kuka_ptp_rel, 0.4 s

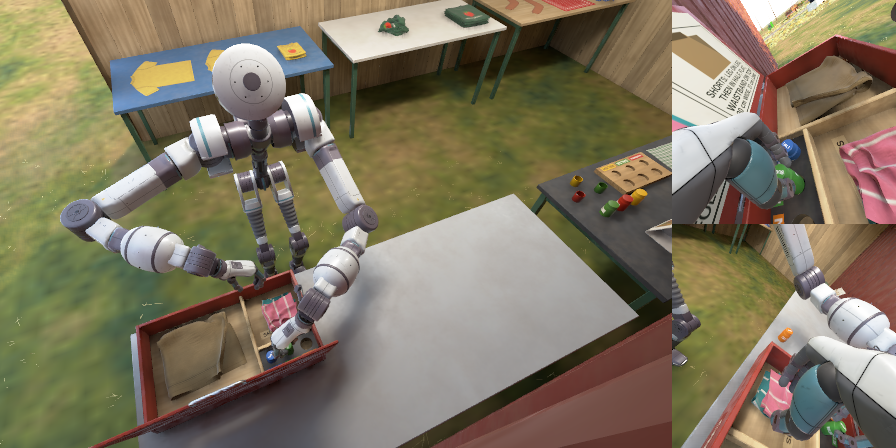R joints 98 73 -81 125 102 -56 -46, 542 -229 182, 11 -3 -99, 4 100 -2, 39, tips 21 29 153, 30 88 155, 6 88 154. L joints 83 11 -58 74 69 -70 -27, 787 -162 100, 0 0 -100, -24 97 0, 18, tips 22 -39 153, 30 -77 154, 6 -78 154. Torso joints 470. Base. Camera 1261 -182 1369, -57 25 -78, 40 92 0

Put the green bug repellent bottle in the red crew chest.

R: GRIP(38.9)
L: PTP_REL {A1 -0.55, A2 -0.12, A3 -0.12, A4 -0.44, A5 -0.27, A6 0.55, A7 -0.48}
L: GRIP(3.2)
